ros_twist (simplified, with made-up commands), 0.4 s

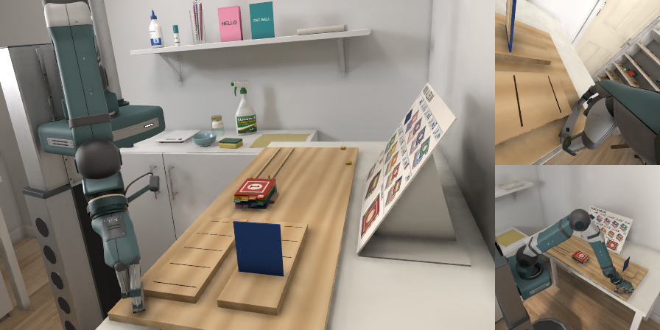R 512 -303 25, 2 6 -100, 77 -64 -2, 44, tips 15 6 120, 15 86 119, 6 44 74. Base. Camera 992 -650 414, -53 79 -31, 84 53 -9

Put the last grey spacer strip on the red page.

twist: {linear: {x: 0.000, y: 0.000, z: -0.001}, angular: {x: 0.00, y: 0.00, z: 0.00}}
gripper: {position: 0.028}
thumb: {thumb_x: 0.001, thumb_y: 0.012, thumb_z: 0.007}
index: {index_x: 0.001, index_y: -0.012, index_z: 0.011}
middle: {middle_x: 0.001, middle_y: 0.000, middle_z: -0.008}
cmd_vel: {linear: {x: 0.000, y: 0.000}, angular: {z: 0.000}}
